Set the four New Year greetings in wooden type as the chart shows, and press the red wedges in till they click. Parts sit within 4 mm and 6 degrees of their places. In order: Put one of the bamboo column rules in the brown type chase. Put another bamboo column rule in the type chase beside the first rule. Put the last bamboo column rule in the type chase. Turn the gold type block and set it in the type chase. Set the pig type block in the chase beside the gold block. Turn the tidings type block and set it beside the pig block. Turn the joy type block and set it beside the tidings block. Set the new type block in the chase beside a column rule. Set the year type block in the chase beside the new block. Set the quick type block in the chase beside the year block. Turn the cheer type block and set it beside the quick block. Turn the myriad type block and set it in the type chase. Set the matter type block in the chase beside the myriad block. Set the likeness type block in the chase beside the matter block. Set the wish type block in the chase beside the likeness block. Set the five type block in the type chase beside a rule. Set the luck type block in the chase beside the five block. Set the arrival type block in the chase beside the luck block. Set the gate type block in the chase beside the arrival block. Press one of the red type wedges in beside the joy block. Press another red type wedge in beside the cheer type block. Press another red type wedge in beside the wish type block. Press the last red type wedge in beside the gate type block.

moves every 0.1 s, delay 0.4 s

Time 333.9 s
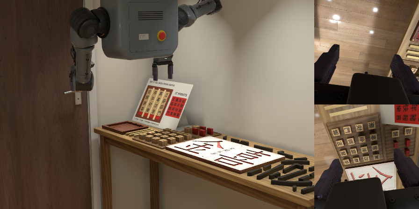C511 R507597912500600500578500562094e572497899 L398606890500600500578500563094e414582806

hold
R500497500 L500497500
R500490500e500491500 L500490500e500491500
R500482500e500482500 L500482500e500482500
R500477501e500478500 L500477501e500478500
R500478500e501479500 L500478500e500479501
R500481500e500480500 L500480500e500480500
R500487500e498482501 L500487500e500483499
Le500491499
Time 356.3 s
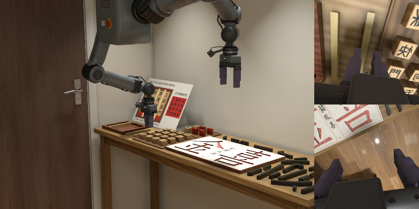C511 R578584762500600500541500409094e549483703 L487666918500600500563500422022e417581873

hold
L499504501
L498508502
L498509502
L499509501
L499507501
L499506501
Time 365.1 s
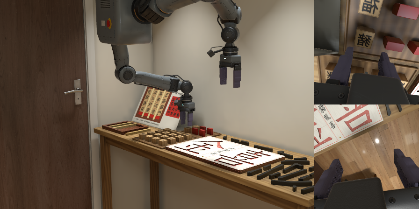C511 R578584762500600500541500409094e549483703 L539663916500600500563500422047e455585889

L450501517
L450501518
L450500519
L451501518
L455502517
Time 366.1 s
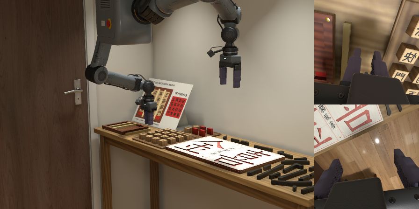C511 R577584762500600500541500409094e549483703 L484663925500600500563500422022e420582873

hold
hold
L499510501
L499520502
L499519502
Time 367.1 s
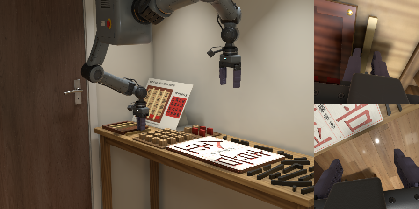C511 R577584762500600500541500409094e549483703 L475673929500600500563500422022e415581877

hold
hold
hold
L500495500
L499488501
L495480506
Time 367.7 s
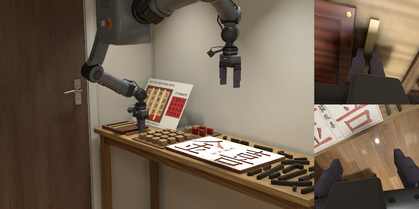C511 R578584762500600500541500409094e549483703 L475675929500600500563500422012e415581879

L489476513
L481483524
L476494531
L477501530
L482504523
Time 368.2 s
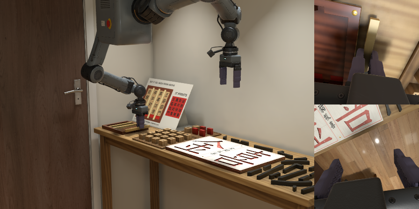C511 R578584762500600500541500409094e549483703 L473668931501600500563500422012e415581876

L489506514
L495507507
L499506502
hold
L500501499
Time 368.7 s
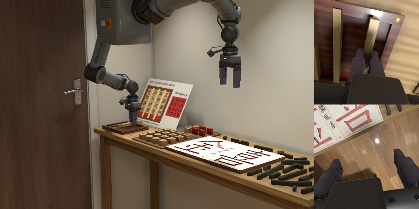C511 R577584762500600500541500409094e549483703 L462667945501600500563499422012e418582879

hold
hold
hold
L500504500
L500508500500500501500
L500508501
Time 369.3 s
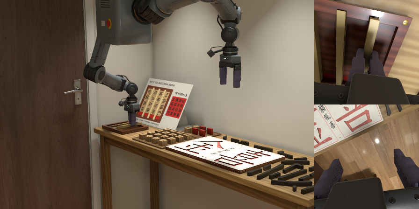C511 R578584762500600500541500409094e549483703 L461669946500600500563500422012e417581881

L500507500
L500505500
L500503500
L500502500
hold
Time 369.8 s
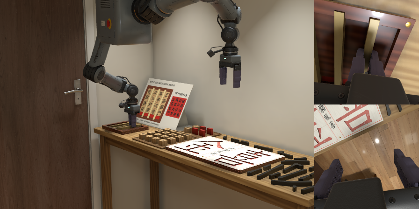C511 R578584762500600500541500409094e549483703 L461672946499600500563500422012e417581882

hold
L500501499499500500510
L500501499499500500508
hold
hold
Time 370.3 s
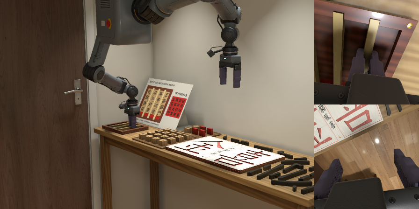C511 R578584762500600500541500409094e549483703 L461673946500600500563500422012e416581883

hold
hold
L500495501
L500488501
L506483494500503500524
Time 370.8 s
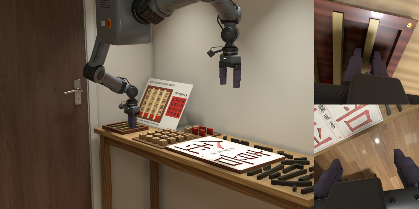C511 R578584762500600500541500409094e549483703 L461673946500600500563499422020e416581883

L517480482500508500500
L527485472500516500500
L532493467500526500500
L531498468500531500500
L529500470500533500500
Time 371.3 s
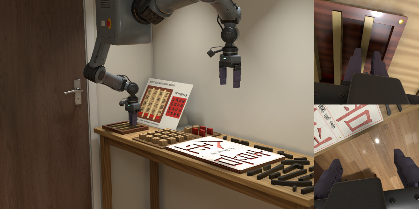C511 R577584762500600500541500409094e549483703 L462669945500600500561500421020e418582881

L528501471500533500500
L526501473499533500500
L526500473499533500500
L526500473500533499500
L526500472500533499500
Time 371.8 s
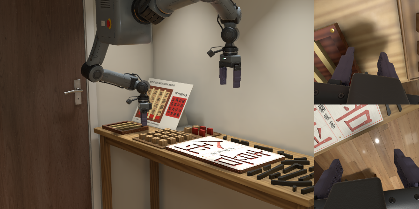C511 R578584762500600500541500409094e549483703 L480664927500600500511500401044e414580882

L528500472499533500500
L530500470499531500500
L531500468500528500500
L526500472500521500500
L520500480499511500500
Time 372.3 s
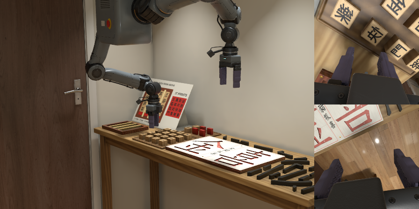C511 R577584762500600500541500409094e549483703 L495665911500600500448500414044e417580895

L512500487499505500500
L506500494
L502500498
hold
hold
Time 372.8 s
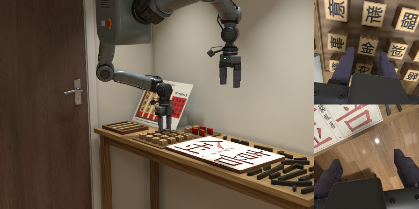C511 R578584762500600500541500409094e549483703 L509665897500600500420499441044e429582900

hold
L500504499
L499509499500499500500
L499512500
L500513500500500500460
L500510500500500500460
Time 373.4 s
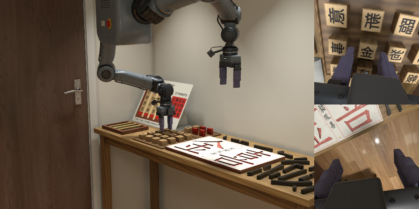C511 R578584762500600500541500409094e549483703 L510665896500600500419500441044e431583900

L500505500500500499460
hold
L500500500500500500490
L500500500500500500490
L500500500500500500490
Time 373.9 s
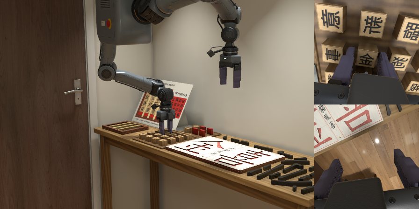C511 R578584762500600500541500409094e549483703 L510671896500600500420499441036e432582903

hold
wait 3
L500493500
L499485502500499500500
L493478510500497500500
L484476519500493500500
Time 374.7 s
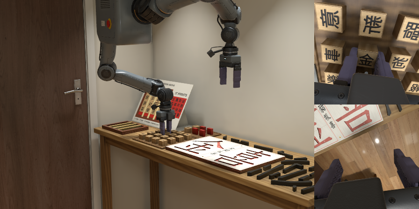C511 R578584762500600500541500409094e549483703 L510671896500600500419500441033e432582904

L475484531500487501500
L469494539500481501500
L468499542500476500500
L467500543501473500500
L468500542501471501500
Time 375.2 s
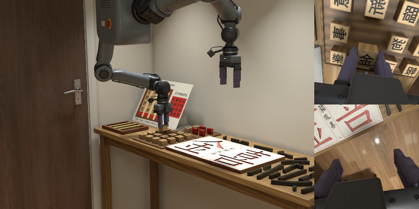C511 R578584762500600500541500409094e549483703 L505661902501600500425500434033e427582899

L468500542500469501500
L468500542500468500500
L468500542500468500500
L467500542500469500500
L468500542501469501500e506502499
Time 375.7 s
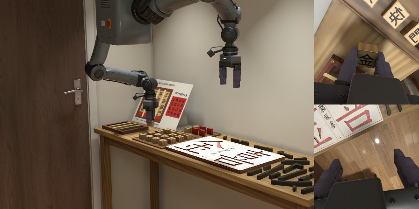C511 R577584762500600500541500409094e549483703 L487660925500600500466500406033e417580893

L468500542501470501500
L469500542500473500500
L468499543500476500500
L468500542501479501500
L472503537501485501500
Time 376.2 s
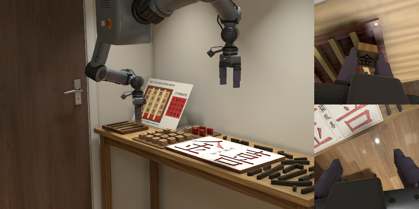C511 R577584762500600500541500409094e549483703 L468660949500600500527500404033e418581890

L477505532500491500500
L487508521500496500500
L495510511
L499508503
L501504501
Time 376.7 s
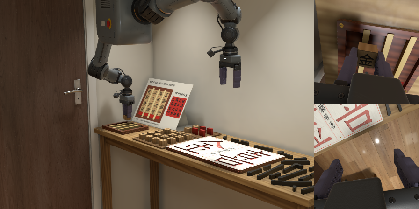C511 R577584762500600500541500409094e549483703 L451662970500600499561499421033e420580900

hold
hold
hold
L500504500
L501509501
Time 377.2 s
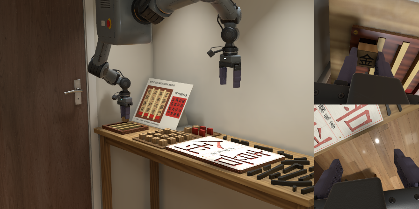C511 R578584762500600500541500409094e549483703 L449665975500600499563500422033e420578906

L502511501
L502509502501500500510
L501506501501500500506
L501503501
hold
hold
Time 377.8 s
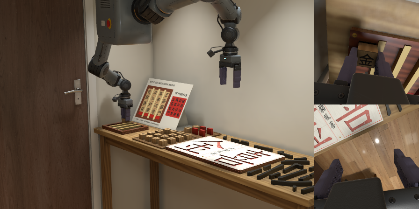C511 R578584762500600500541500409094e549483703 L450669975500600499563499422033e420578907

hold
hold
hold
hold
L500492500
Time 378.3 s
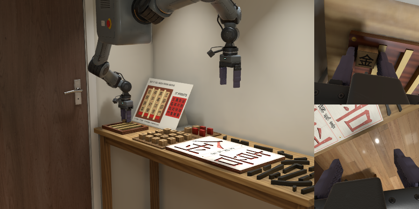C511 R578584762500600500541500409094e549483703 L450670976500600500563500422039e420577907

L502483498500500500511
L509476491
L517474481
L527483470
L534494463
L538500460
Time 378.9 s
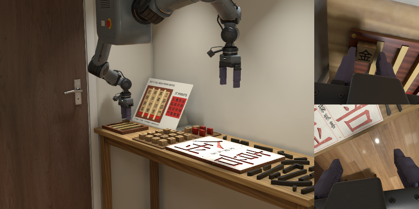C511 R577584762500600500541500409094e549483703 L451665975500600500563500422039e420578906

L538500459499501500500
L537500459
L537501460
L537501460
L537500459500501500500
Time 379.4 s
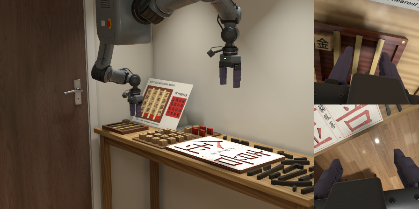C511 R578584762500600500541500409094e549483703 L468659957500600500563500422050e426583892

L537500459
L537500460
L537500460
L537500460500501499500
L537500461
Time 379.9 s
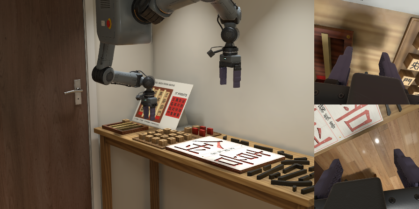C511 R578584762500600500541500409094e549483703 L489659934500600500561500421050e428585881

L539500463500501500500
L544500469
L547500479
L547499501
L545500521
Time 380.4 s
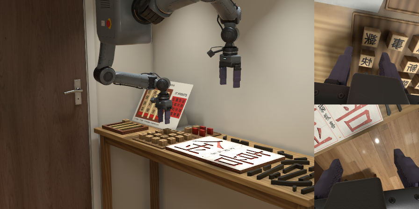C511 R577584762500600500541500409094e549483703 L510659912500600500561500421050e430585881

L540502531499501499500
L531505532
L519510523
L510513513501500500500
L503511504
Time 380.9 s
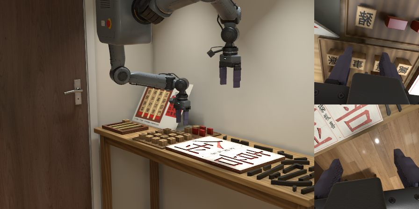C511 R578584762500600500541500409094e549483703 L533659910499600500560501420050e450586889

L501505501
L499502500
hold
hold
hold
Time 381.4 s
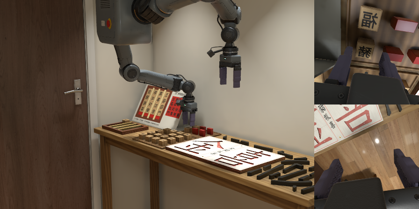C511 R578584762500600500541500409094e549483703 L543664920500600500560500420050e462583897

L500504500
L500509500
L500512500
L500513500500500500460
L500509500500500500460
L500504500500500500460
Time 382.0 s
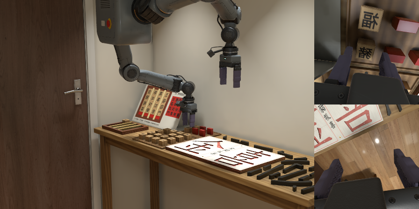C511 R578584762500600500541500409094e549483703 L543666920500600500560500420050e462583898

L500502500500500500460
L500501500500500500466
hold
hold
hold
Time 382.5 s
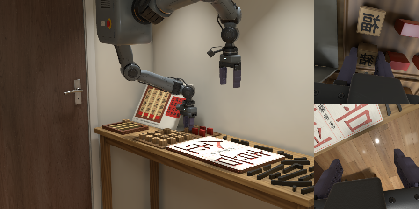C511 R578584762500600500541500409094e549483703 L543671920500600500560500420033e464582899

hold
L500494500
L499485499
L495476491
L489472484
L475482481
L462493485e464506483
L454499500e462503488
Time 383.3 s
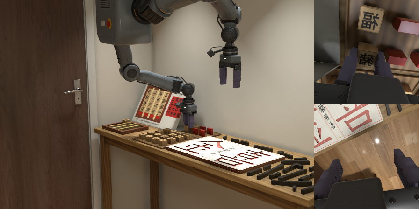C511 R578584762500600500541500409094e549483703 L542666920500600500560500420033e462583898

L453501517499499500500e466501489
L455501525
L456500528
L456500529
L456501530501499501500
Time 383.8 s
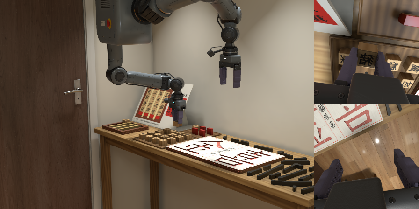C511 R577584762500600500541500409094e549483703 L524659915500600500560500420033e446586889

L456501530
L457500530
L457500529500499500500
L457500529
L456500530e491498508
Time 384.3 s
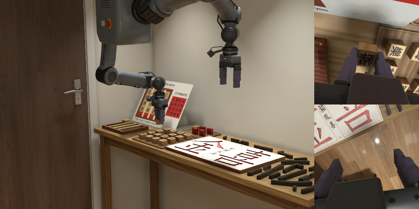C511 R577584762500600500541500409094e549483703 L499659931500600500561500421033e433585883

L457500530e490497512
L457500530500499500500e489497514
L457500529
L456499530
L457500529
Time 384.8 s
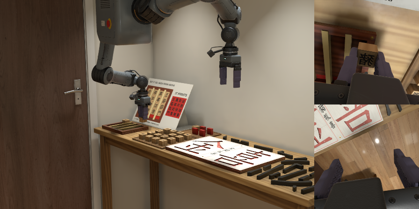C511 R578584762500600500541500409094e549483703 L475660947500600500562500421033e427584883

L461503528
L466506525
L478509517
L490512508
L498510503
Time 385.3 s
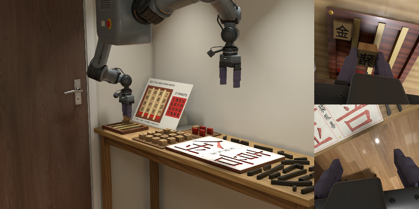C511 R577584762500600500541500409094e549483703 L451660963500600500562500422033e420581893

L500505501
hold
L501500500500499500500
hold
hold
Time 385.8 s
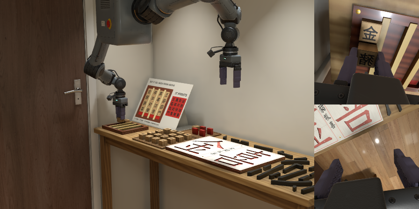C511 R578584762500600500541500409094e549483703 L442665970500600500562500422033e415578899

L501505500
L502510501
L502510502
L501509501500500500510
L501507501500500500506
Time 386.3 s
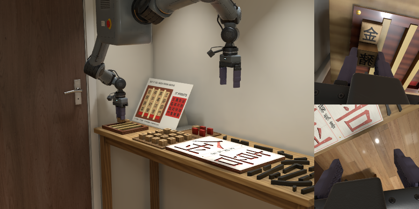C511 R578584762500600500541500409094e549483703 L443665970500600500563500422033e415578899

L501503501
hold
L501501500
hold
hold
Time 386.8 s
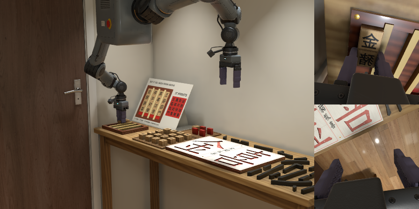C511 R577584762500600500541500409094e549483703 L443670970500600500563500422033e415578901

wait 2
L499492500
L500485498500501500505
L506480486500504500500
L512480472500507500500
L516487461500514500500
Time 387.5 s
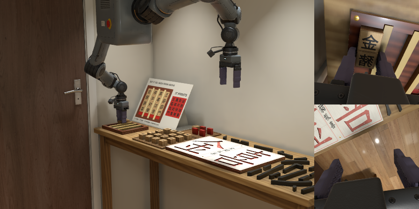C511 R578584762500600500541500409094e549483703 L444670971500600500563500422039e415578902

L519495454499521500500
L521500451499527500500e487497473
L521501451500530500500
L520500452500531500500
L519500453499532500500
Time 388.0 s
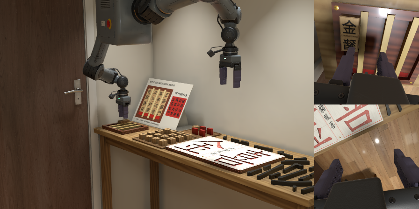C511 R578584762500600500541500409094e549483703 L448661960500600500553500415044e414579892

L520500454499532499500
L520500455500532499500
L520500454500532500500
L520500453500531500500
L520500452499529499500
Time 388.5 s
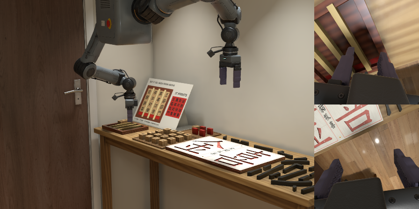C511 R577584762500600500541500409094e549483703 L460661933499600500498500400044e404575882

L520501452499527499500
L519502456500522500500
L516504463500516500500
L510507475499510500500
L505509487
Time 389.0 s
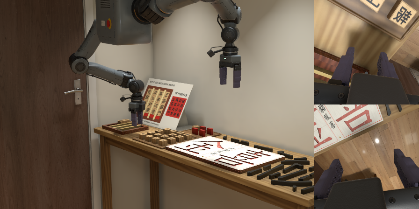C511 R577584762500600500541500409094e549483703 L471661907500600500441500419044e396570888

L502507494500501499500
L501504499
hold
hold
hold
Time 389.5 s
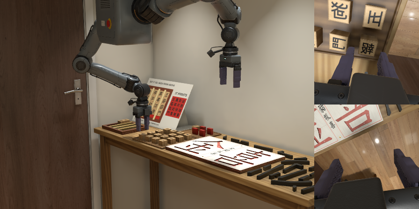C511 R578584762500600500541500409094e549483703 L478663890499600500422499438044e400571897

hold
L500504499
L499509498
L500512499
L500513501500500500460
